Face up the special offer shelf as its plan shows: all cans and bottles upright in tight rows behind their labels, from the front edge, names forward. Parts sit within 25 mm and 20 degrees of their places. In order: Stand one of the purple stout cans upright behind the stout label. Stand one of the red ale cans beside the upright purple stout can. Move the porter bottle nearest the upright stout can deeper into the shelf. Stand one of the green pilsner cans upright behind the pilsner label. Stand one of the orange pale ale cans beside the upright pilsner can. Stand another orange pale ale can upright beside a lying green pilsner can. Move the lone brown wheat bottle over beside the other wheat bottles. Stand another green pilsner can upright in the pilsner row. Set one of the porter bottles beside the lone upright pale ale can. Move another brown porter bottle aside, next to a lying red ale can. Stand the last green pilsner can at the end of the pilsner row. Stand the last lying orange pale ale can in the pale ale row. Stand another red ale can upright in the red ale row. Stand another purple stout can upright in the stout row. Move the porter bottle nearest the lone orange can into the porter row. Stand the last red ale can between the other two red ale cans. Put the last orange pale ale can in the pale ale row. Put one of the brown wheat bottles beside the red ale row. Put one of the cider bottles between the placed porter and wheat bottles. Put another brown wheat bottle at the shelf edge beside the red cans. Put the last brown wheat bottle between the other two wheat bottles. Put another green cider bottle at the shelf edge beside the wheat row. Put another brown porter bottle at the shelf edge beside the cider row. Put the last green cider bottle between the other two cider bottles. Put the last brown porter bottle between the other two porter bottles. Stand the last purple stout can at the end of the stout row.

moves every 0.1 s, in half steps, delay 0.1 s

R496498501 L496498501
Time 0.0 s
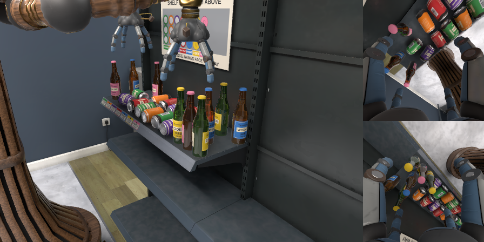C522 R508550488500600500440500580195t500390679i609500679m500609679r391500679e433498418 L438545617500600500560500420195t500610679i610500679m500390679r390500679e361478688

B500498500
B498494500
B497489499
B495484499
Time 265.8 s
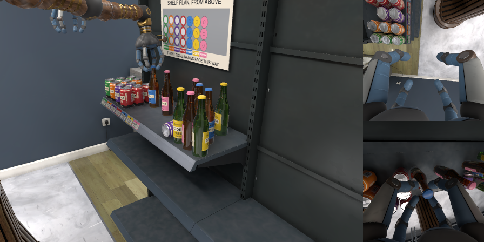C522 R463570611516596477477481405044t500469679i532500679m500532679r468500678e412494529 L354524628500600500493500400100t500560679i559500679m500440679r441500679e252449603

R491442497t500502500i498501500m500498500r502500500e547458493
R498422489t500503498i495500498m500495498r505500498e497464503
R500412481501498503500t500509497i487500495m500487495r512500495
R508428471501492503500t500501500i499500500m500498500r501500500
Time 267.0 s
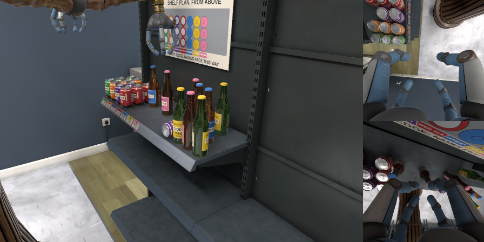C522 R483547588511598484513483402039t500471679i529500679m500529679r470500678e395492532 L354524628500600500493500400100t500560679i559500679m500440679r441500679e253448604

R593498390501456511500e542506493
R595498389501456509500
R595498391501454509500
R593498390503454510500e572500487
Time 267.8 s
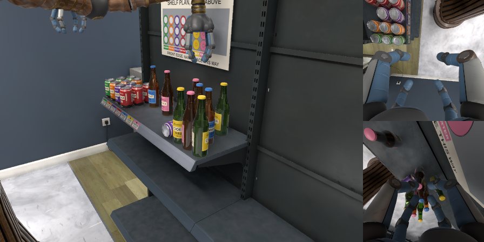C522 R524547541504600495575493434039t500470679i529500679m500529679r470500678e420494527 L354524628500600500493500400100t500560679i559500679m500440679r441500679e252449603

R565500421505468504500
R554512434503472503500
R544528445501478503500
R533544459502484501500
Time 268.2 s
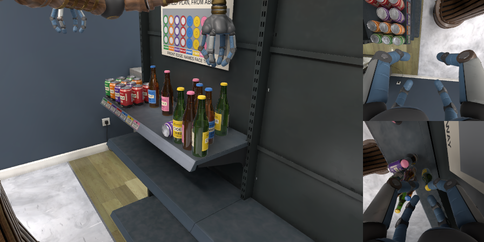C522 R539548524501600499590499456039t500470679i529500679m500529679r470500678e436494522 L354524628500600500493500400100t500560679i560500679m500440679r441500679e252449603

R521550469503488499500e522520486
R511534481503494499500e513512492
R503514491
R500502494500500500500
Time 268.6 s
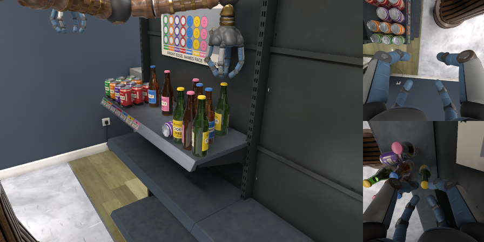C522 R545557518500600500594500465039t500470679i529500679m500529679r470500678e441498518 L354524628500600500493500400100t500560679i559500679m500440679r441500679e252449603

hold
hold
R499500497
hold
R500500500
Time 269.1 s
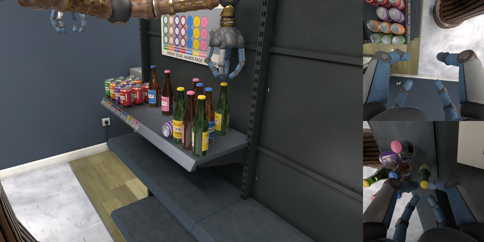C522 R545558517500600500594500465039t500470679i529500679m500529679r470500678e441498518 L354524628500600500493500400100t500560679i559500679m500440679r441500679e252449603

R502500501
R501508503
R501520503501498498500
R501538498
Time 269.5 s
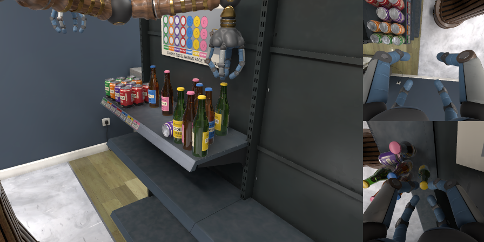C522 R545559518500600500594500465039t500470679i529500679m500529679r470500678e442499518 L354524628500600500493500400100t500560679i559500679m500440679r441500679e252449603

R499550496500500500500t500502500i498500500m500497500r502500500
R499540497t500508500i492500500m500492500r507500500
R499524496t500504500i495500500m500495500r504500500
R499510496t500505500i495500500m500494500r505500500
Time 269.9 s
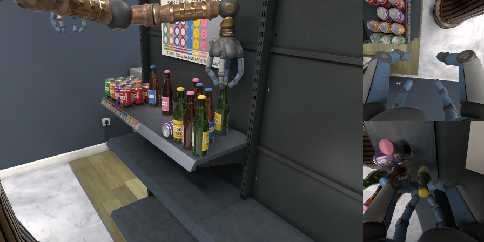C522 R546568519500600500594500465034t500473679i527500679m500527679r472500679e441504517 L354524628500600500493500400100t500560679i559500679m500440679r441500679e252449603

Rt500504500i495500500m500494500r505500500
Ri495500500
Rt500505500i494500500m500497500r505500500
Rt500499500i500500499m500499499r505500500
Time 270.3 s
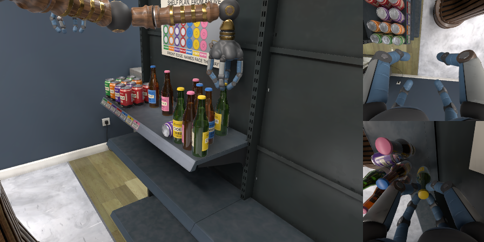C522 R546569519500600500594500465023t500478679i522500680m500521680r478500679e441505517 L354524628500600500493500400100t500560679i559500679m500440679r441500679e252449603

Rt500510494i484500491m501482490r515500492
Rt500521487i469500479m501467478r529500480
R499498497t500523486i466500477m500465477r531500478
R499486497t500520488i470501480m500469480r527501481
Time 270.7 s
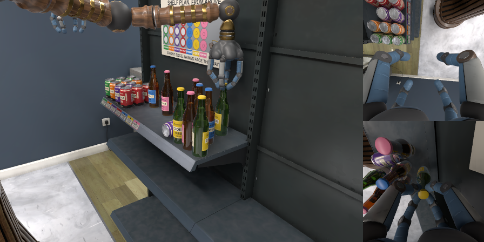C522 R546570519500600500594500465020t500480678i520500679m500519679r481500678e441505517 L354524628500600500493500400100t500560679i559500679m500440679r441500679e252449603

R499468497e506478502
R498440495t500522486i466501477m500466477r531501478e507464505
R498412495t500525484i463500473m500463473r534500475e507456505
R497386497t500527482i460500470m500459470r538500472e511444504
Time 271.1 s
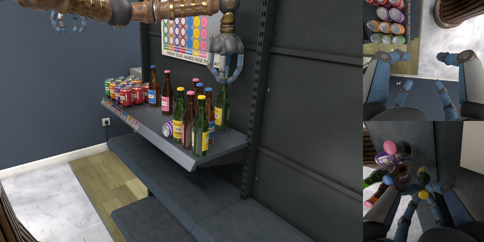C522 R546561519500600500594500465019t500480678i520500678m500519679r481500678e441501518 L354524628500600500493500400100t500560679i559500679m500440679r441500679e252449603

R497368497e516430501
R496358499e515422499
R492356504500498500500e516424497
R480358516499496502500e505424498
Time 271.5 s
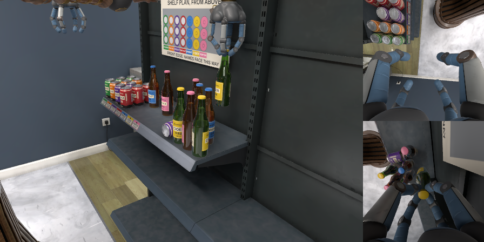C522 R545532519501600500594499466019t500480678i519500678m500519679r481500678e442487519 L354524628500600500493500400100t500560679i559500679m500440679r441500679e252449603

R467362529499494502500e491420501
R451378544500490500500e467400510
R438398557500488500500e447382511
R424428573499484502500e432388508
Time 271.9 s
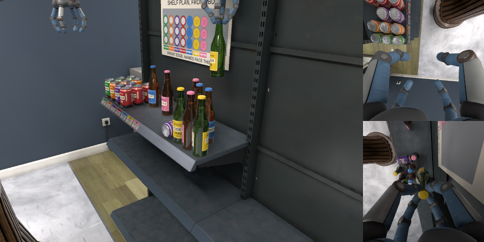C522 R537505528501600500596499472019t500480678i519500678m500519679r481500678e438468521 L354524628500600500493500400100t500560679i559500679m500440679r441500679e252449603

R413452586500482500500e424424512
R406474595500480500500e424472518
R403492596500478500500e431498521
R405498596500478500500e435504518
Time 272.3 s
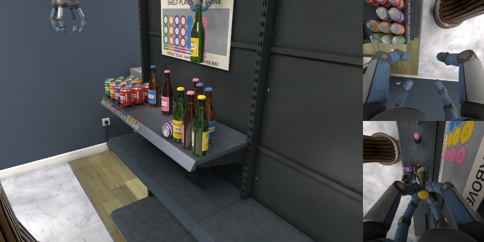C522 R517496548501600500599499486019t500480678i519500678m500519679r481500678e420451524 L354524628500600500493500400100t500560679i559500679m500440679r441500679e252449603

R405498596499480502500e445502513
R402500595499480502500e447506511
R402506593502480501500e450508510
R409520585502480501500e459514509
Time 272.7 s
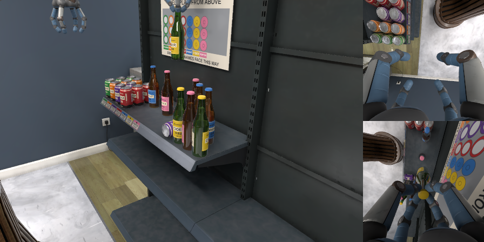C522 R496497571501600499600499502019t500480678i519500678m500519679r481500678e404452528 L354524628500600500493500400100t500560679i559500679m500440679r441500679e252448603

R421536576502482501500e468522508
R435554564502486501500e474530508
R449570550502490501500e480540510
R463586534502492501500e483550511
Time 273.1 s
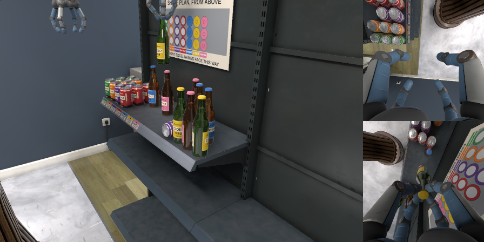C522 R479508588501600500599499514019t500480678i519500678m500519679r481500678e394456530 L354524628500600500493500400100t500560679i559500679m500440679r441500679e252449603

R476598519e487554508
R487602506502498501500e493556508
R494602498e499558508
R499602496e502560505
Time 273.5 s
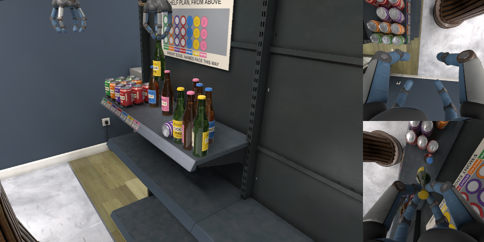C522 R474531593500600500598500517019t500480678i519500678m500519679r481500678e389468532 L354524628500600500493500400100t500560679i559500679m500440679r441500679e252449603

R500604494e505568504
R499600496e504568499
R499590496e505558498
R498574495e511542499
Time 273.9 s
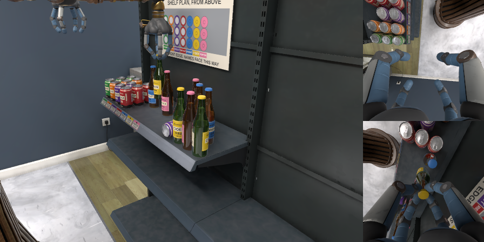C522 R475555593500600500598500517019t500480678i519500678m500519679r481500678e389482533 L354524628500600500493500400100t500560679i559500679m500440679r441500679e252448603

R498560495e508536496
R499542496e510528497
R499526496e513514500
R498510495
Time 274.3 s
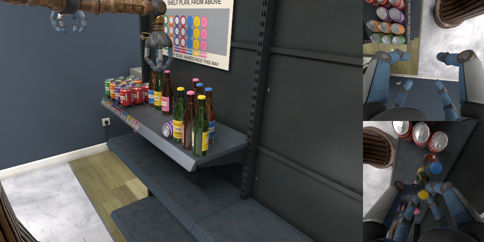C522 R475568593500600500598500517019t500480678i519500678m500519679r481500678e389491532 L354524628500600500493500400100t500560679i559500679m500440679r441500679e252448603

R499502496t500521487i468501479m500468479r530500480
R499498496t500507496i488500494m500488494r511500494
Rt500499500i501500500m500501500r499500500
Rt500499500i501500500m500501500r499500500
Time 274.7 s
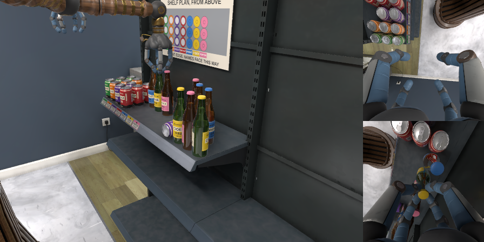C522 R475570593500600500598500517020t500479678i520499679m500519679r480499678e389492532 L354524628500600500493500400100t500560679i559500679m500440679r441500679e252449603

Rt500499500i501500500m500502500r499500500
Rt500498499i502500499m500502499r499500499
Rt500495499i506500499m500506499r495500499
Rt500494500i506500500m500507500r494501500
Rt500496501m500505501r494501501
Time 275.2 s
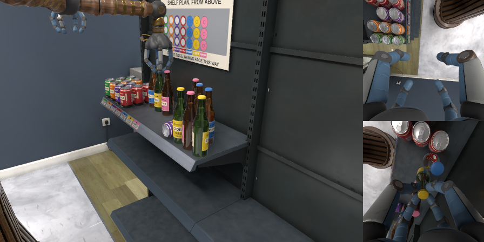C522 R475570593500600500598500517027t500476678i523499678m500523678r477499678e389492532 L354524628500600500493500400100t500560679i559500679m500440679r441500679e253449603

Rt500499501r497501501
hold
Ri500501500
Rm500500499
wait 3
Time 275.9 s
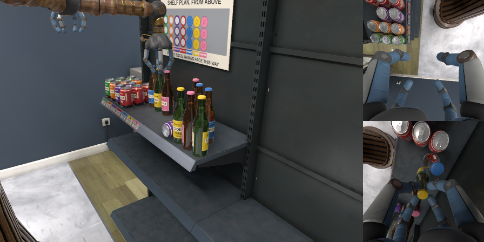C522 R475570593500600500598500517036t500472679i528500679m500528678r472500679e389492532 L354524628500600500493500400100t500560679i559500679m500440679r441500679e252449603

hold
R498496493
hold
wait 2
R499476496
